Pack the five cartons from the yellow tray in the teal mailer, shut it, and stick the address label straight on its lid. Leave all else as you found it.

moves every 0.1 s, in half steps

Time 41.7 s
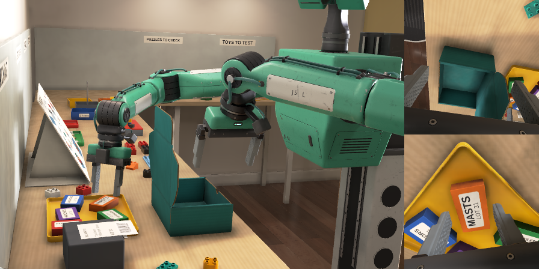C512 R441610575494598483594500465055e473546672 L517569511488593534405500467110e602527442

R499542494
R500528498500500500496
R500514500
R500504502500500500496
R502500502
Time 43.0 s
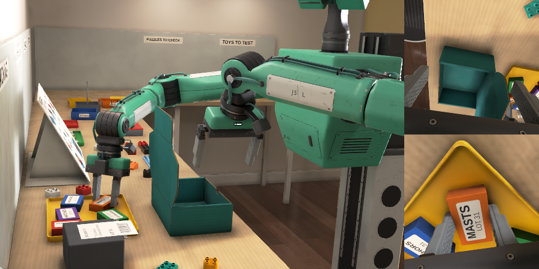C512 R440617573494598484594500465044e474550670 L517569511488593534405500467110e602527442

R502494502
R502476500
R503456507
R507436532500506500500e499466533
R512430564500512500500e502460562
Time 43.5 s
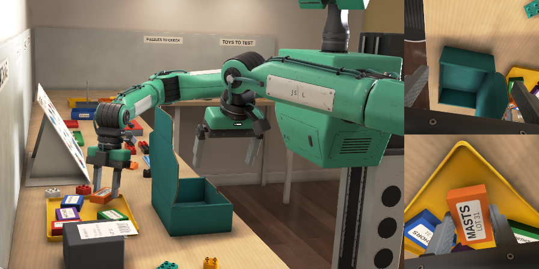C512 R441609575494599484593500464044e474546673 L517569511488593534405500467110e602527442

R519440599500518500500e512470593
R524462622500522500500e522480612
R528474631500524498500e532484620
R536474629500524498500e542486622
R560474616500528500500e547486611
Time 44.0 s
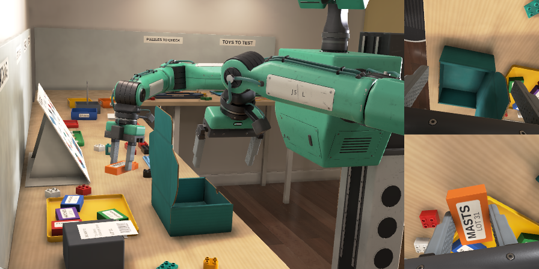C512 R448598605491598485585500447044e481540702 L517569511488593534405500467110e602527442

R588482594500530500500e548490597
R615488555500530498500
R628494515500528498500
R627500473502526498500
R614500440500526498500e462504432
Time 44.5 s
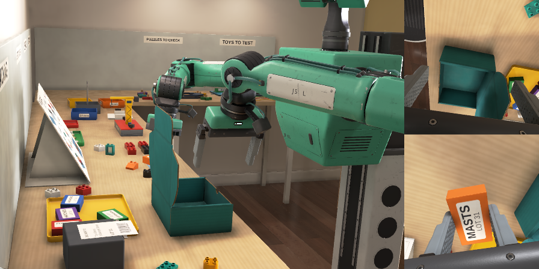C512 R472596616487598488570500428044e487539714 L517569511488593534405500467110e602527442

R589500407500528498500
R567500386500526500500
R552498377500524500500
R547498375498524500500e465506345
R545498375498524500500e477502347
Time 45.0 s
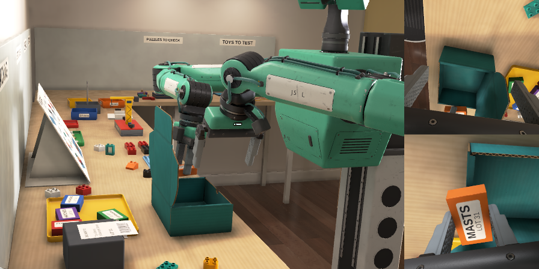C512 R492596586485599492549500413044e474541679 L517569511488593534405500467110e602527442

R543498374498524500500
R542498378500522500500
R538498386500522502500
R530500414498516502500
R521498441498512500500
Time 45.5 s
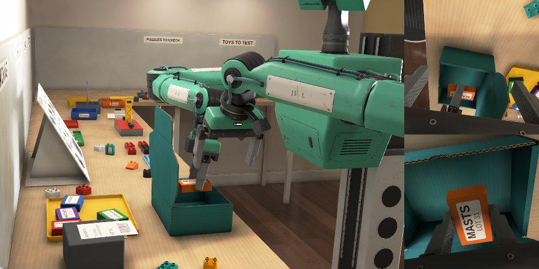C512 R502596555483599495531501405044e474542643 L517569511488593534405500467110e602528442

R510496474498506500500
hold
hold
hold
hold
hold
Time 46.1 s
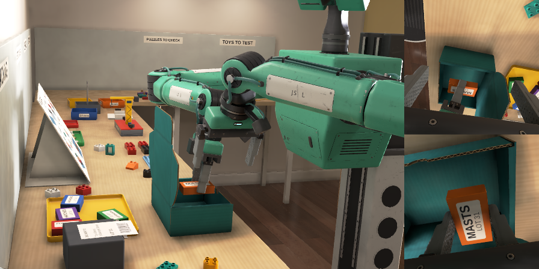C512 R503596551484599495529500404044e475543639 L517569511488593534405500467110e602528442

R491510496
R482526490
R480550489e502520500 L502498502
R483570494
R486576497
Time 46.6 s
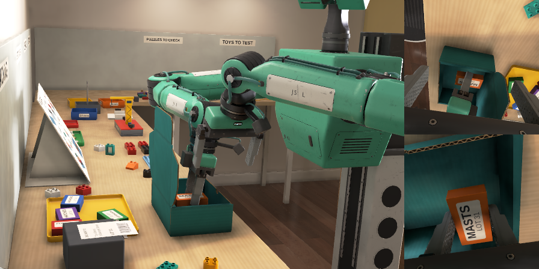C512 R499605549484599495529500404044e476547639 L517569511488593534405500467110e602527442

R488570497
R492550498
R496530501
R498512502
R500504502
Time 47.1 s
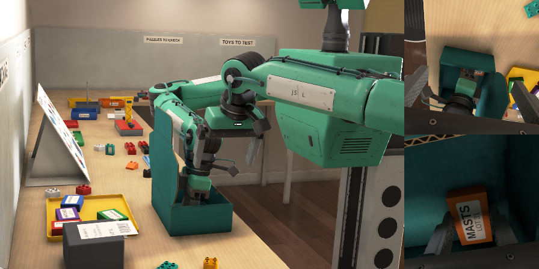C512 R497617549483598495529500404044e477554639 L517569511488593534405500467110e602527442

hold
hold
R502502502500500500510
R502502502500500500508
hold
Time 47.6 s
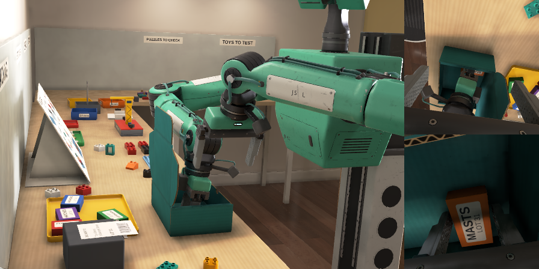C512 R497618549483599495529500404052e477554639 L517569511488593534405500467110e602527442

R502496502
R502492502
R503476503
R509454506
R514424509e494460499
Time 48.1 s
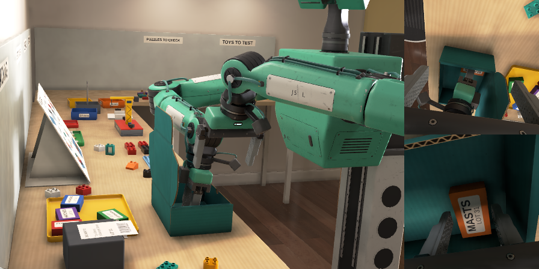C512 R498612549484599495529500404052e476552639 L517569511488593534405500467110e602527442

R514402518500496500500e490444508
R502404544500488500500e485446540
R485422577500480500504e482458578
R465456603500472500500e482474617 Le498502500
R453486619500466500500e489490639
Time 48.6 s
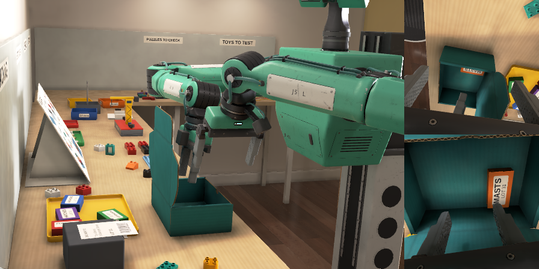C512 R494593566484598492544500410056e473540655 L517569511488593534405500468110e602527442

R450502622500464500500e500498648
R448500622500464500504e513496651 Le500498500
R450502622500464500500e525500651
R448500622500464500500e537494646 L502496502500500500500
R443506618502462500500
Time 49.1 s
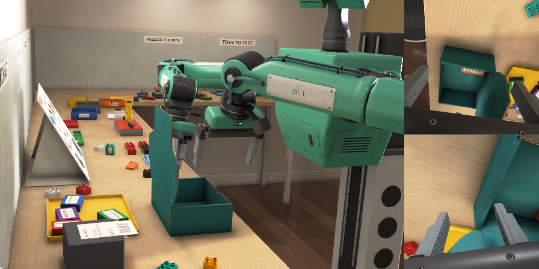C512 R481594598488598487571499430060e478539694 L517569511488593534405500467110e602527442

R431502607502462500500
R409502576502460500500
R386500540500458500500
R376504497500458500500
R379508464502460500500e472500444
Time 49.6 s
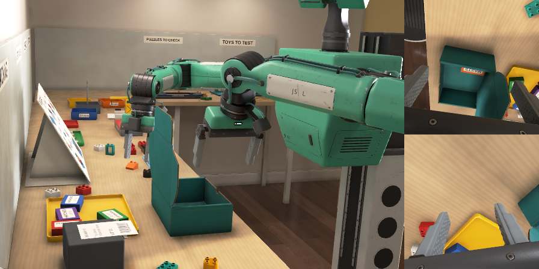C512 R454595610494598484592499460060e485539710 L517569511488593534405500467110e602527442

R392514435502462500500
R404516415500462502500
R414520401500462502500
R421522398500464502500
R425524397500464502500e476512361
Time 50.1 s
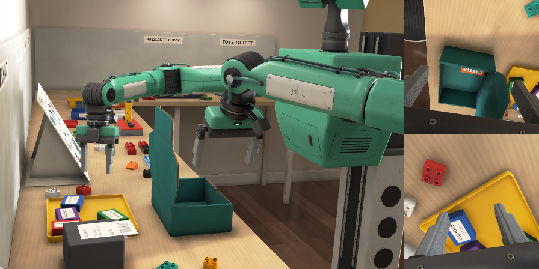C512 R429600588500599483600499492060e475542683 L517569511488593534405500467110e602527442

R429522404500466502500
R445514424500474502500
R466510449500482502500
R483504474
hold
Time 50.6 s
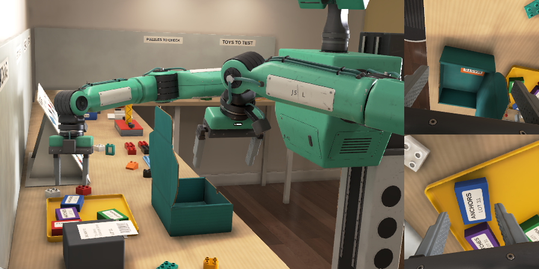C512 R418604574502599483600499509060e473544659 L517569511488593534405500467110e602527442

R502498498
hold
hold
hold
R504510499
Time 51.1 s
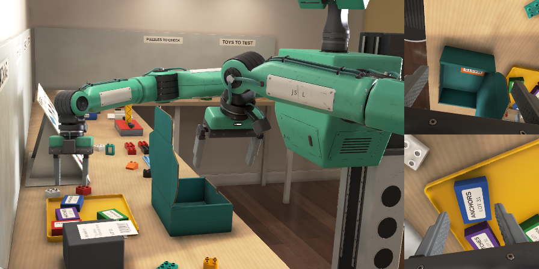C512 R418604574502599483600500509060e473544658 L517569511488593534405500467110e602527442

R507526495
R508544494
R506552493
R505544495
R503530497500500502496
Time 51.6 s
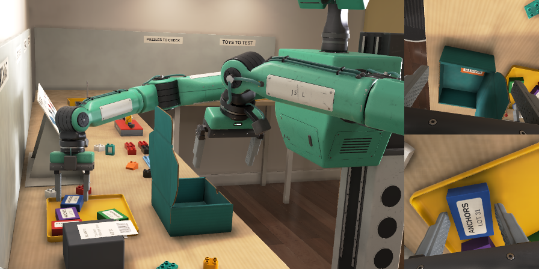C512 R419615572502599483600500509058e474550656 L517569511488593534405500467110e602527442

R502516498
R502506500500500500496
hold
R502498502498500500496
hold
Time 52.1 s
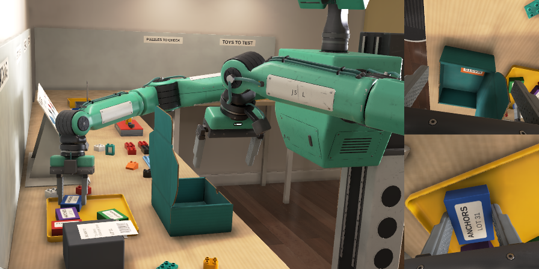C512 R419616571502598482600500509049e474552655 L517569511488593534405500467110e602527442

R501498504500500500496
R502494502
R502478502500500500496e498482498
R503458505500502500505
R515436524500508500500
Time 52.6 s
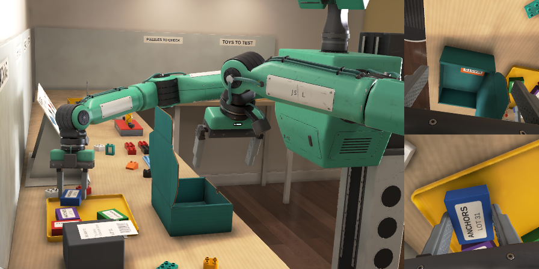C512 R419611572502599483600500508049e473548656 L517569511488593534405500467110e602527442

R533428544500516500500
R551440573500528500500
R567460593500536500500
R575470603500540500500e516482627
R579472606500542498500e527480627
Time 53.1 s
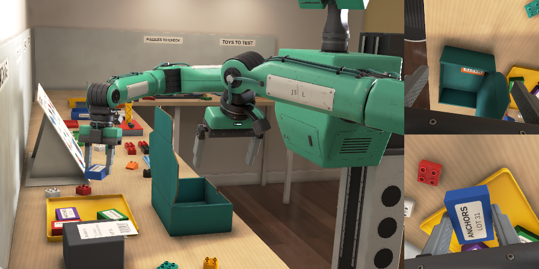C512 R435599592495598483598501480049e475542683 L517569511488593534405500467110e602527442

R584474601500542498500e533484618
R589476594500542498500e536488604
R601482580500544498500e537490590
R611486562500544498500e534490575
R622494540500544498500
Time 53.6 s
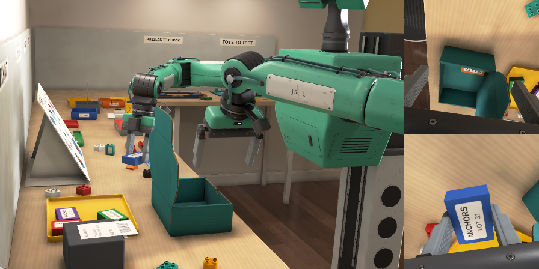C512 R460594612489598485583500444049e484538710 L517569511488593534405500467110e602527442

R626498514500544498500
R616498475500548498500
R603498441500550498500
R578500409500548500500
R555500392500542500500e451506362
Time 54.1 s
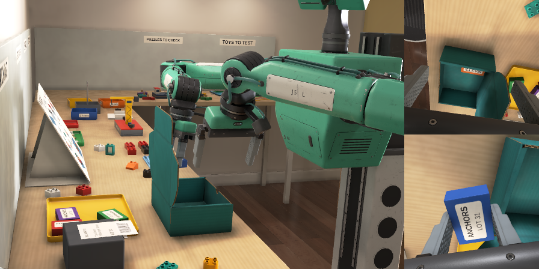C512 R484594602485598490556500417049e479539699 L517569511488593534405500467110e602527442

R542500385500540500500e459504353
R537498391498536500500e474504363
R529498418498528500500e486508396
R520496449498518500500e495502433
R512498476498510500500
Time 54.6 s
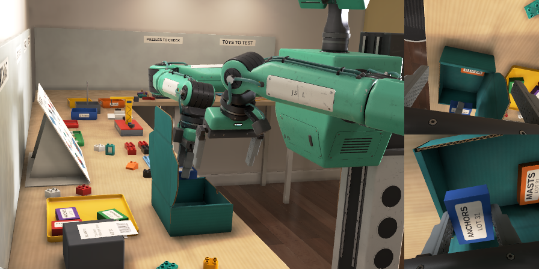C512 R492594576484598495530500405049e473540669 L517569511488593534405500467110e602527442

hold
hold
hold
R498516502
R494536501
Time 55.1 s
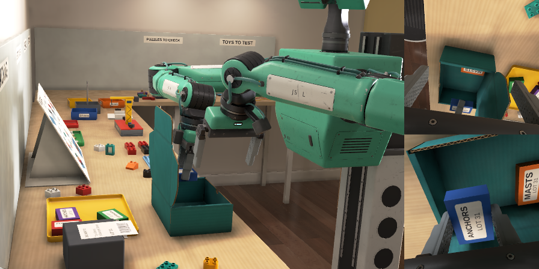C512 R492597576484599495529500404049e473541667 L517569511488593534405500467110e602527442

R488560499
R486572499
R486578499
R488570499e505532497
R492552500e505524497
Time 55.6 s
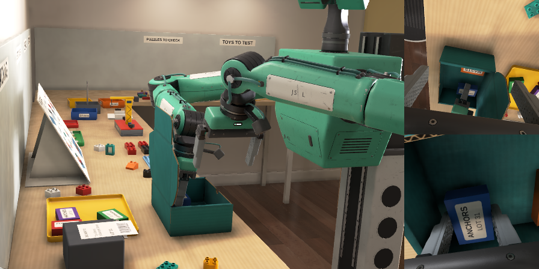C512 R488615575484599495529500404049e474551667 L517569511488593534405500467110e602527442

R496530501e503514495
R498512502e502510498
R500504502e501502496
Re500502498
hold
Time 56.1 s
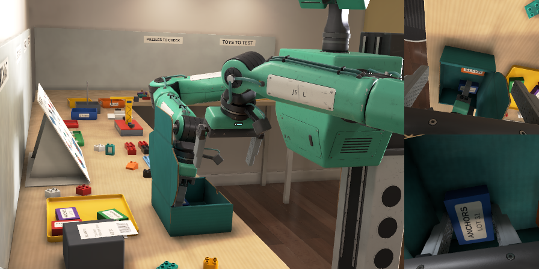C512 R488617575483598495529500404049e474552667 L517569511488593534405500467110e602527442

R500504502500500500510
R500504502500500500509
hold
hold
R503492503
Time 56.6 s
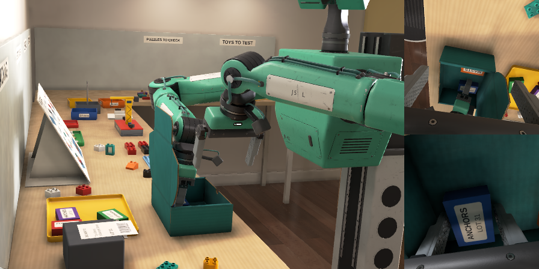C512 R487618575483598495529500404058e474553667 L517569511488593534405500467110e602527442

R505474503
R509450506
R515418507
R518398512500496500500
R504404536500474500500
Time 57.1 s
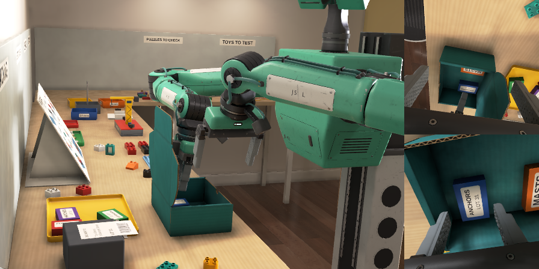C512 R490600577483598494532500405058e473545668 L517569511488593534405500467110e602527442

R485430564500448500500
R465464593500424500500e518470627
R453490606500408500500e533482645
R447504609500402500500
R446506605502402500500
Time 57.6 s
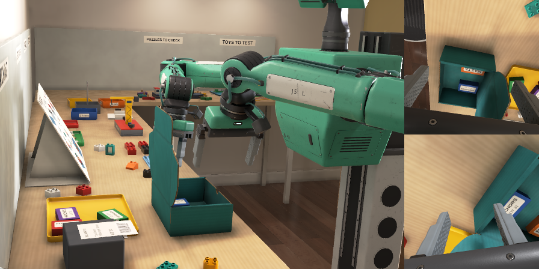C512 R480594601492598484588500452058e480538700 L517569511488593534405500467110e602527442

R427504580502410500500
R400502543500420500500
R382502494500440500500
R380504452500458500500e466500431
R398508417502470502500
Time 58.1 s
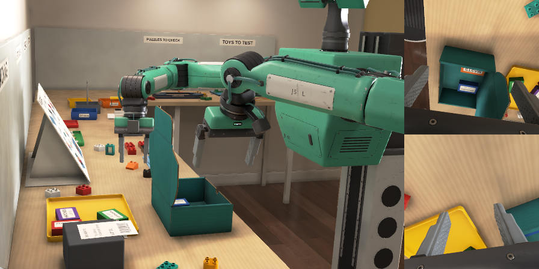C512 R452595604502598482600499506058e482539704 L517569511488593534405500467110e602527442

R417510395502476502500
R433514380500480502500
R438516373500480502500
R442516374500482502500e481510348
R445516373500482502500e493508341
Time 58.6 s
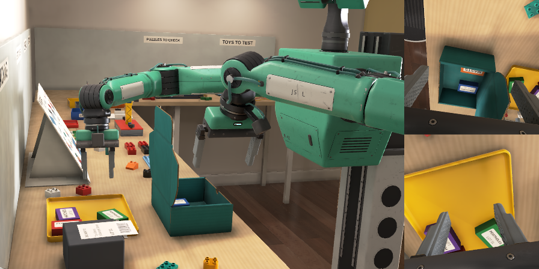C512 R434600573506598483597499524058e473542670 L517569511488593534405500467110e602527442

R446516377499482504500e504508335
R447516381499482504500
R457512400500486502500
R470510424500490502500
R485506458500494502500
